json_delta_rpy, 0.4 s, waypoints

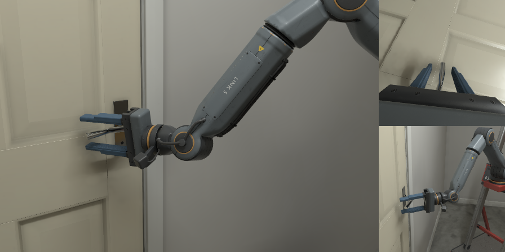R 913 36 1018, 96 -26 -6, 9 10 99, 64. Camera 521 936 1330, 15 -94 -29, -99 -17 2

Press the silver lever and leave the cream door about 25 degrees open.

{"arm": {"position": {"x": -0.5, "y": 0.5, "z": 0.8}, "rotation": {"roll": 0.0, "pitch": -0.1, "yaw": 0.0}, "grip": 0.19}}
